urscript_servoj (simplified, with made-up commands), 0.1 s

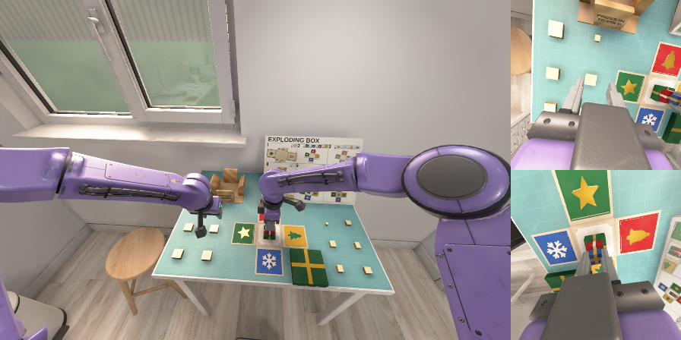R joints 125 4 43 91 -30 -63 -16, 494 -22 75, 0 0 -100, 100 1 0, 21. L joints 143 32 29 121 -70 -49 84, 496 188 109, 34 1 -94, 1 -100 0, 44. Torso joints 669. Base. Camera 135 6 626, 77 6 -64, 7 -100 0
right: servoj([2.1754, 0.0765, 0.7514, 1.5925, -0.5213, -1.1068, -0.2856])
right: rq_move(197)
left: servoj([2.4987, 0.5661, 0.5037, 2.1168, -1.2196, -0.8551, 1.4591])
left: rq_move(135)
set_torso([0.669])
set_base([0.000, 0.000, 0.0000])

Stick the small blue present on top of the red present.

right: servoj([2.1613, 0.0736, 0.7431, 1.5925, -0.5375, -1.0874, -0.2944])
right: rq_move(205)
set_base([0.000, 0.000, 0.0002])
